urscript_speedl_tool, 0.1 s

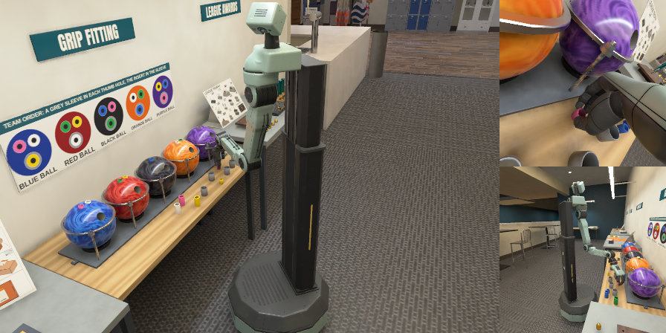R -238 1077 2036, 0 100 0, -25 0 97, 17, tips 20 38 148, 31 73 150, 8 74 150, -13 48 79. Base. Camera 1100, -2 48 88, 100 4 0

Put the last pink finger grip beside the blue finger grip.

speedl(in_tool([0.000, 0.000, 0.000, 0.00, 0.00, 0.00]), a=5)
rq_move(254)
set_thumb([0.000, 0.000, 0.000])
set_index([0.000, 0.000, 0.000])
set_middle([0.000, 0.000, 0.000])
set_ring([0.000, 0.000, -0.010])
set_base([0.000, 0.000, 0.00])
